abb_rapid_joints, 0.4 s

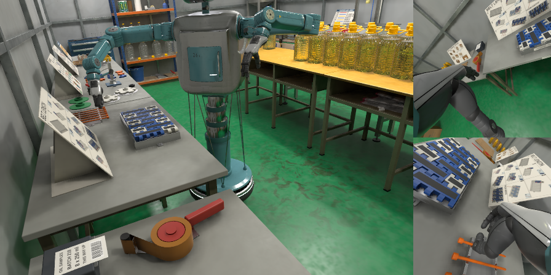R joints 100 66 -116 80 109 -41 -25, 528 -424 930, -10 -6 -99, 86 49 -12, 6, tips 17 31 106, 18 61 107, 6 43 74. L joints 92 79 -74 121 76 -70 34, 462 335 1100, 0 0 -100, -98 18 0, 96, tips 15 26 116, 21 -120 116, 4 -119 117. Torso joints 336. Base. Camera 1589 582 1365, -83 -35 -43, -35 93 -8
T_ROB_R: MoveAbsJ [100.2,65.9,-115.7,80.0,108.7,-40.5,-24.6], vmax, fine, tool0;
T_ROB_R: g_MoveTo 5.9;
T_ROB_R: Set_thumb [17.3,31.1,105.9];
T_ROB_R: Set_index [18.1,60.9,107.2];
T_ROB_R: Set_middle [6.2,43.1,73.5];
T_ROB_L: MoveAbsJ [92.3,79.0,-73.7,121.1,76.0,-70.0,34.0], vmax, fine, tool0;
T_ROB_L: g_MoveTo 96.0;
T_ROB_L: Set_thumb [14.8,25.6,115.6];
T_ROB_L: Set_index [21.3,-119.7,116.0];
T_ROB_L: Set_middle [3.7,-119.4,117.4];
Set_torso [336.1];
Set_base [0.0,0.0,0.0];

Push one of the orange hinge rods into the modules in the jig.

T_ROB_R: MoveAbsJ [90.4,56.4,-106.5,53.5,125.2,-54.8,-59.7], vmax, fine, tool0;
T_ROB_R: g_MoveTo 6.3;
T_ROB_R: Set_thumb [17.3,31.0,105.8];
T_ROB_R: Set_index [17.9,61.8,107.5];
T_ROB_R: Set_middle [6.0,43.3,74.6];
T_ROB_L: MoveAbsJ [92.3,79.1,-73.7,121.1,76.0,-70.0,34.0], vmax, fine, tool0;
T_ROB_L: Set_thumb [14.4,25.9,115.5];
T_ROB_L: Set_index [21.2,-120.1,116.1];
T_ROB_L: Set_middle [3.8,-119.1,117.2];
